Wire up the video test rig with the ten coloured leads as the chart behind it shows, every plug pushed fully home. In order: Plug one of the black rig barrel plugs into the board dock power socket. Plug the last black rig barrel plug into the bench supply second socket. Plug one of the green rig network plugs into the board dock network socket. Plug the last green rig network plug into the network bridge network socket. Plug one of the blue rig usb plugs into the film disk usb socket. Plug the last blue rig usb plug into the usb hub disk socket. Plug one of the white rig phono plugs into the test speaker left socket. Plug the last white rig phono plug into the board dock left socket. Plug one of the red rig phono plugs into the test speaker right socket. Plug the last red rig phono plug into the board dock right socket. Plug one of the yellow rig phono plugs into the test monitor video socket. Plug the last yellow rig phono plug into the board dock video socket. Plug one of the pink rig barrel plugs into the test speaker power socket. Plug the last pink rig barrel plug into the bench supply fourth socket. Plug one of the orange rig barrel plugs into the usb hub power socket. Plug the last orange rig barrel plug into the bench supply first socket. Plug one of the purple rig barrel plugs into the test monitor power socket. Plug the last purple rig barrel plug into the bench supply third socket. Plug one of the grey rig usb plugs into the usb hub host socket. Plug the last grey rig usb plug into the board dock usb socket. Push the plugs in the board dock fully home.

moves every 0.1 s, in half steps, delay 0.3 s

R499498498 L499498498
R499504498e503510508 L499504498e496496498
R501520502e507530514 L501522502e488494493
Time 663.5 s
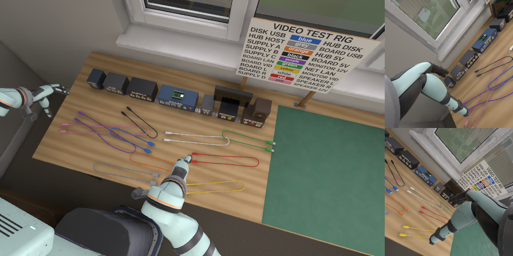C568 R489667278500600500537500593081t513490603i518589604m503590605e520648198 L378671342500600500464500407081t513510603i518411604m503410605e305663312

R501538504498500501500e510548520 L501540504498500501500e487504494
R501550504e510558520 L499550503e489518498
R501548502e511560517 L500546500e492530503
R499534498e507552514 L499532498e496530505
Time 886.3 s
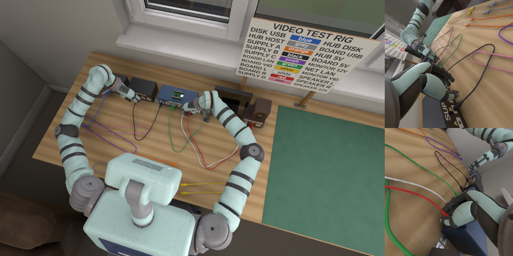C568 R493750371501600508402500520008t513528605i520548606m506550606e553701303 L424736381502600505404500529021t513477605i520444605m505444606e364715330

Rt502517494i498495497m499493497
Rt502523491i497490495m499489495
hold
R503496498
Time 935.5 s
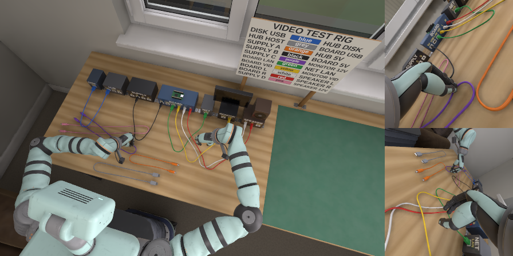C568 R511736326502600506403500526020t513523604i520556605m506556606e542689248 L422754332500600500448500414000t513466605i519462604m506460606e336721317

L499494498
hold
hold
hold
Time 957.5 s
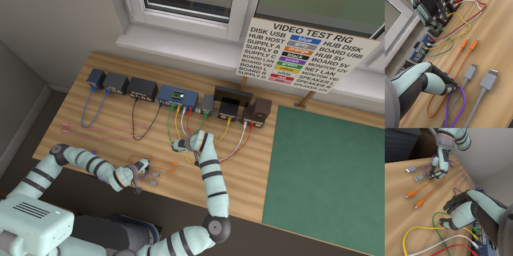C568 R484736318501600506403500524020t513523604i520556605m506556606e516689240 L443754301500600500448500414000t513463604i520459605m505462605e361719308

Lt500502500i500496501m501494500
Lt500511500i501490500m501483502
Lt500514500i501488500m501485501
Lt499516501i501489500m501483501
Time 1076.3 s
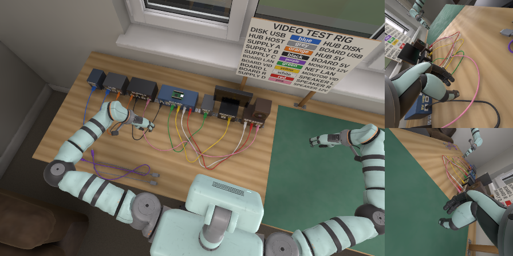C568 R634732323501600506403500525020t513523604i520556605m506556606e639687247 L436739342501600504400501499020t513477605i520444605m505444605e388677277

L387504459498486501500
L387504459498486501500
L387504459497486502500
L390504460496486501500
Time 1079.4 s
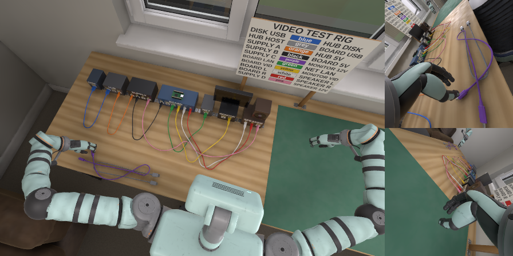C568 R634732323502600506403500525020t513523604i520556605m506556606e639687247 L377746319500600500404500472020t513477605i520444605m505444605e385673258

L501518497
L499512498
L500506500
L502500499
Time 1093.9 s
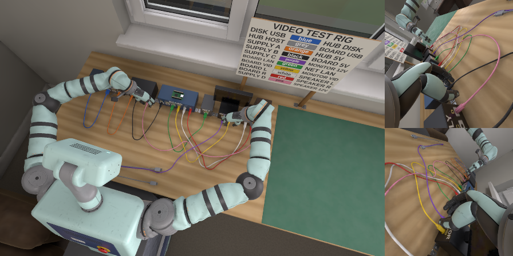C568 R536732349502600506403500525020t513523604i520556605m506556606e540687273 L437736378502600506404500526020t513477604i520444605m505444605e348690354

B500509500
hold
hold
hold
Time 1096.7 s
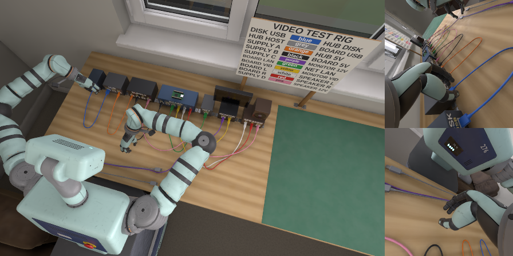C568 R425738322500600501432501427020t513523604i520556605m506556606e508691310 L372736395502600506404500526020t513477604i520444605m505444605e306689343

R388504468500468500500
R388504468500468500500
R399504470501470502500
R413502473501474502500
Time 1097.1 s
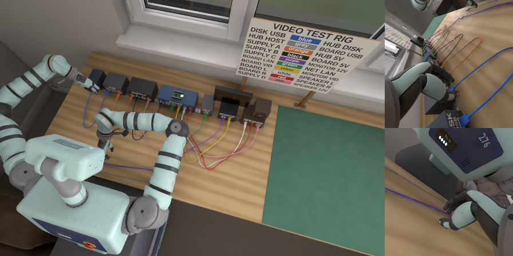C568 R397740314500600500455500411020t513523604i520556605m506556606e476692325 L372736395502600506404500526020t513477604i520444605m505444605e306689343

R434500479501480502500
R454500485501486502500
R477500491
R492498495501498502500
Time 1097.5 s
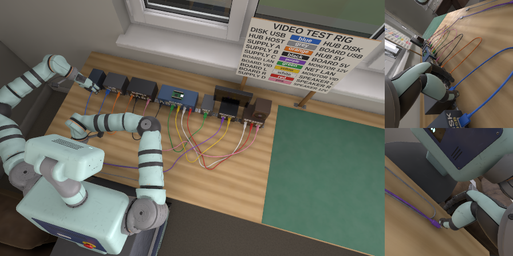C568 R378741308501600500474500403020t513523604i520556605m506556606e452692326 L372736395502600506404500526020t513477604i520444605m505444605e306689343

hold
hold
hold
hold
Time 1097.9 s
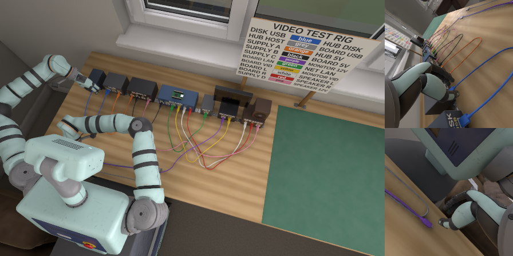C568 R374742307500600500477500403020t513523604i520556605m506556606e448692325 L372736395502600506404500526020t513477604i520444605m505444605e306689343

hold
hold
R503498498
R505498497 L502496496
hold
R503496498 L503496498
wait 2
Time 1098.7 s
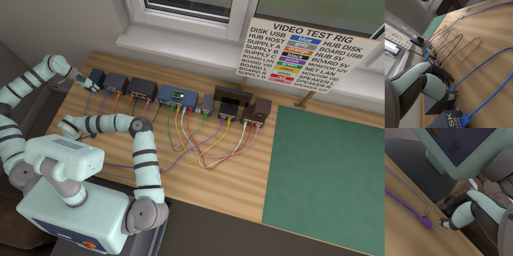C568 R375742307500600500477500403020t513523604i520556605m506556606e449692325 L372736395502600506404500526020t513477604i520444605m505444605e306689343

R505512504500498500500
R511526510500496500500
R513534513
R513536513500496500500
R509534506
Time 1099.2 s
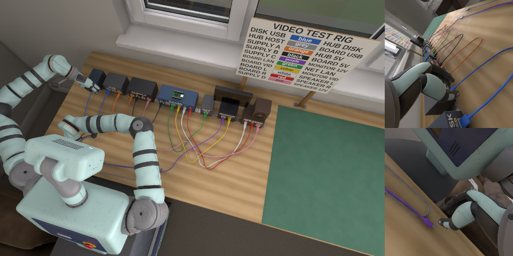C568 R376744308500600500478500402020t513523604i520556605m506556606e449693326 L373736395502600506404500526020t513477604i520444605m505444605e306689343

R503528501
R502522499
R502514496
R502506496
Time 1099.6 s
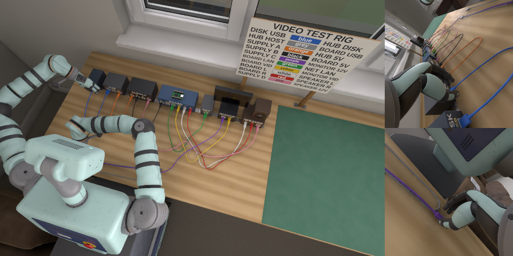C568 R378752311500600499480499402020t513523604i520556605m506556606e450698326 L373736396502600506404500526020t513477604i520444605m505444605e306689343

hold
hold
hold
hold
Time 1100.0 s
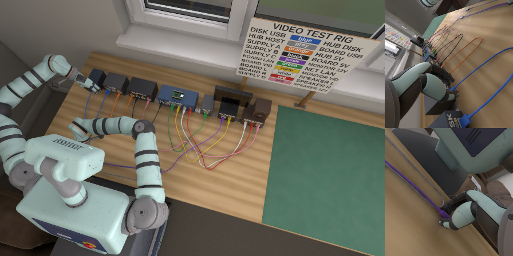C568 R378755311500600500480500402020t513523604i520556605m506556605e450699326 L373736395502600506404500526020t513477604i520444605m505444605e306689343

Rt500499500
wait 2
Rt500504500i500495500m500495500
hold
Ri500494500m500494500
Rt500504500i500494500m500494500
Rt500504500i500494500m500494500
Rt500502500i500493499m500496499
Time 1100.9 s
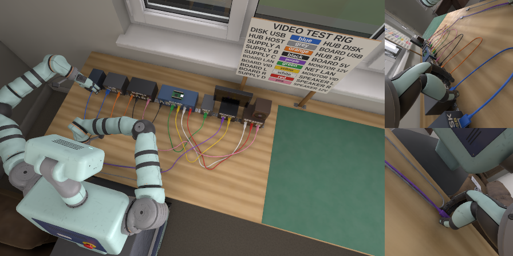C568 R378755311500600500480500402013t513526604i520552606m506551606e450699326 L373736395502600506404500526020t513477604i520444605m505444605e306689343

Rt500501500i500496499m500498499
Rt501509497i499496498m499496498
Rt502516494i498493497m499493496
Rt502520492i498491496m499490495
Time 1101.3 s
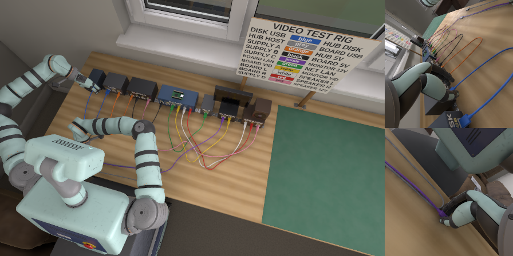C568 R378755311500600499480500402008t513527605i521548606m506548606e450699326 L373736395502600506404500526020t513477604i520444605m505444605e306689343

R501488497
R502470499t502518493i498490496
R511452510501508502500
R525442527501522502500
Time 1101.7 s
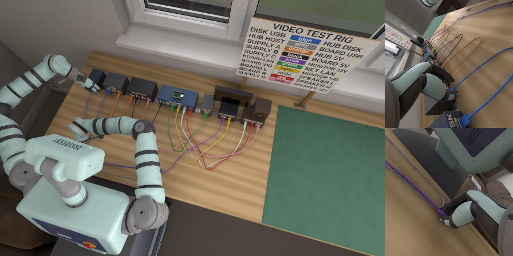C568 R378754311500600500480500402006t513529604i521548605m506547605e450698326 L373736396502600506404500526020t513477604i520444605m505444605e306689343

R541444548500536500500
R555452567500548500500
R565456577500556500500
R567460581500560500500
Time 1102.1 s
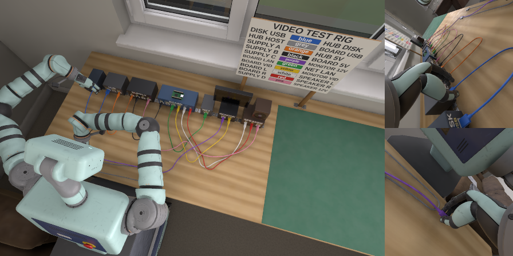C568 R382743318500600500465500406006t513529604i521547605m506547605e459693326 L373736395502600506404500526020t513477604i520444605m505444605e306689343

R565466582500560500500
R568476582500562500500
R569488584502562499500
R570498586502562499500
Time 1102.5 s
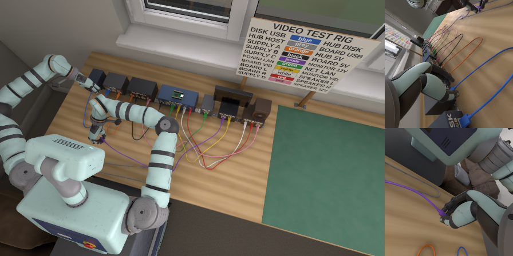C568 R397735336499600500427500431006t513529604i521547605m506547605e478690324 L373736396502600506404500526020t513477604i520444605m505444605e306689343

R570508586503562501500
R569518584503562501500
R567524581502560499500
R562528577502558499500
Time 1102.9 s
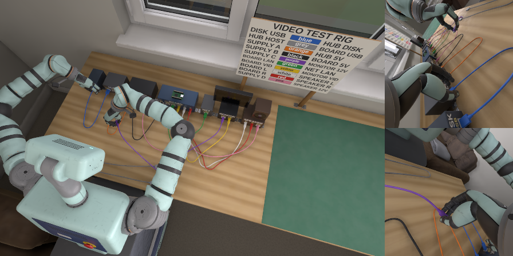C568 R412735356500600501404500473006t513529604i521547605m506547605e491691320 L373736395502600506404500526020t513477604i520444605m505444605e306689343

R555530569502550499500
R542532556503534501500
R527534542503520501500
R515534526502510499500
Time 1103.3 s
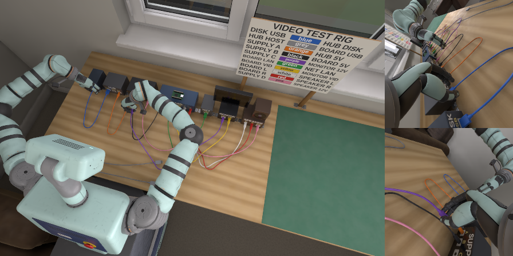C568 R425741374501600501401500516006t513529604i521547605m506547605e497694318 L373736395502600506404500526020t513477604i520444605m505444605e306689343

R504524514
hold
R501500497
hold
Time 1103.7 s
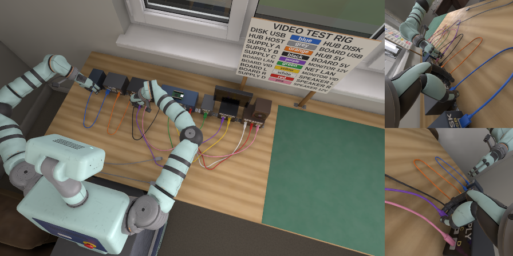C568 R429748381501600501403500526006t513529604i521547605m506547605e496698319 L373736396502600506404500526020t513477604i520444605m505444605e306689343

R501496497
hold
hold
hold
hold
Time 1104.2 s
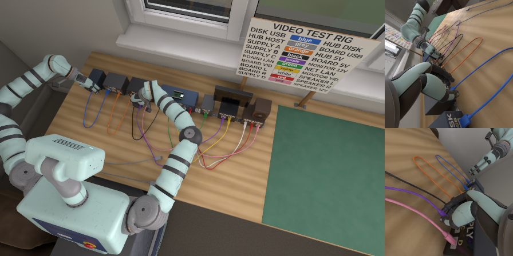C568 R429749381501600502403500526006t513529604i521547605m506547605e496698319 L373736396502600506404500526020t513477604i520444605m505444605e306689343

R502498511504498499500
R505502523506496498500
R506502524
R506498520502498499500
R505496516
R505498511
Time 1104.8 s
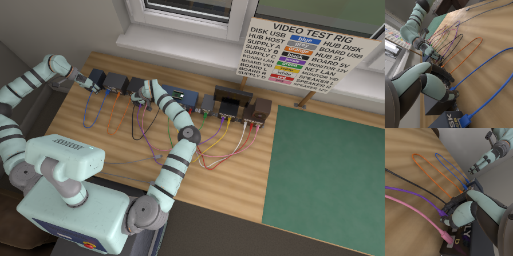C568 R430749385501600504403500524006t513529604i521547605m506547605e493699320 L373736395502600506404500526020t513477604i520444605m505444605e306689343

R504500507
R505500504
R502496503
R503492505
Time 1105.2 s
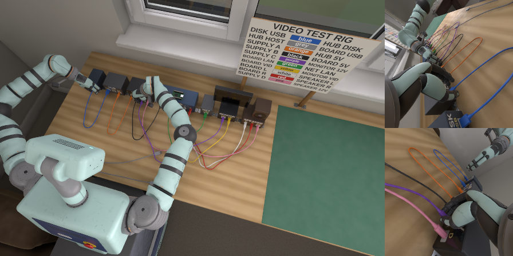C568 R430750389501600504403500523006t513529604i521548605m506547605e490700321 L373735395502600506404500526020t513477604i520444605m505444605e306689343

R507496503
R507500503
R505500504
R501498504
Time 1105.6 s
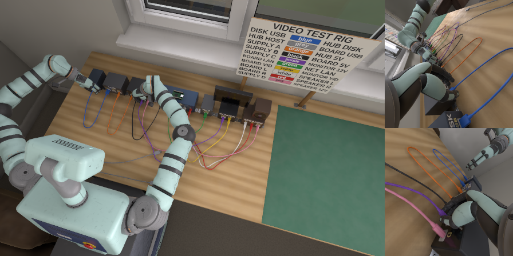C568 R430749390501600504403500523006t514529604i521548605m506547605e489700321 L372736395502600506404500526020t513477604i520444605m505444605e306689343

R501496502
R503496498
R505496497
hold
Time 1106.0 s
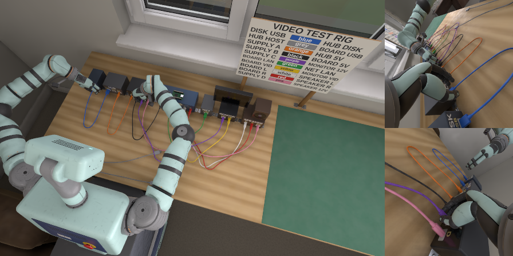C568 R430749390501600504403500523006t515529604i521548605m506547605e488700322 L373735395502600506404500526020t513477604i520444605m505444605e306689343

hold
hold
hold
Rt499518493
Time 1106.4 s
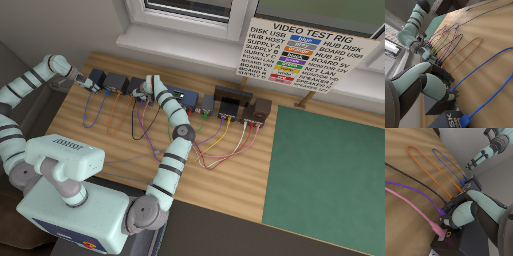C568 R430749390501600504403500523006t514529604i521548605m506547605e489699321 L372736395502600506404500526020t513477604i520444605m505444605e306689343

hold
hold
Rt500509497i498495498m499495498
Rt501500500i500500501m500499500
Rt500499500i500501500m500501500
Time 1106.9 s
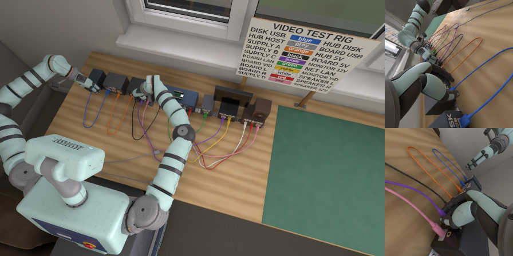C568 R430749390501600504403500523006t514529604i521548605m506547605e489699321 L373736395502600506404500526020t513477604i520444605m505444605e306689343

Rt500498500i500501500m500501500
Rt500498500i500502499m500502499
Rt500498499i500503499m500503499
Rt500497500m500504500
R499498496t500499500i500502500m500504500
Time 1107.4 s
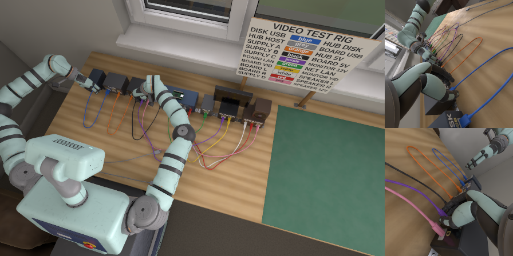C568 R431749390502600505403500523010t515527604i521550606m506549606e489699321 L373736396502600506404500526020t513477604i520444605m505444605e306689343

R497498492503498501500
R496498486t500501500
R497500481502496499500m501505501
R497502481503494498500
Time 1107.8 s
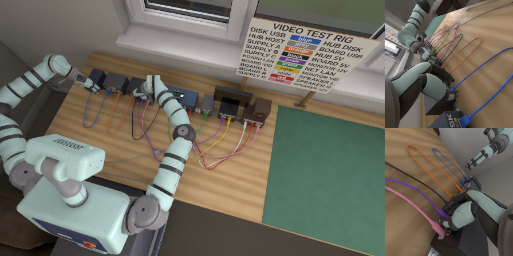C568 R431749390502600505403500523014t514524604i521552605m506550605e489699321 L373736395502600506404500526020t513477604i520444605m505444605e306689343

R497500485m501504502
R499498491m500504502
R499498496
Rm500503501
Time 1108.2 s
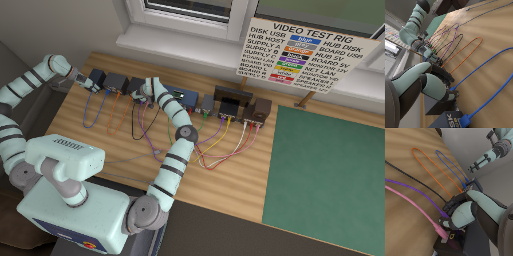C568 R430750387502600508402500520014t514525604i521553605m506552604e492699320 L373736395502600506404500526020t513477604i520444605m505444605e306689343

hold
Rt498503500i499495500m500496500
Rm500495500
Rt499503501i499494500m499495500
